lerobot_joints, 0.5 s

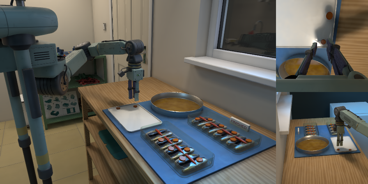R joints -43 101 74 124 -109 -97 -70, 576 -140 75, 0 -1 -100, 25 97 -1, 30. Torso joints 617. Base. Camera -75 -880 451, 63 70 -34, 74 -67 0
{"j1.pos": -42.5, "j2.pos": 101.3, "j3.pos": 73.7, "j4.pos": 124.0, "j5.pos": -108.7, "j6.pos": -96.5, "j7.pos": -69.8, "grip.pos": 25, "t1.pos": 617.5, "forward.pos": 0.0, "left.pos": 0.0, "turn_left.pos": 0.0}

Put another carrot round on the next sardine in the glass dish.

{"j1.pos": -43.2, "j2.pos": 101.1, "j3.pos": 74.8, "j4.pos": 124.5, "j5.pos": -107.6, "j6.pos": -96.0, "j7.pos": -69.1, "grip.pos": 25, "t1.pos": 617.4, "forward.pos": -0.2, "left.pos": 0.1, "turn_left.pos": 0.0}
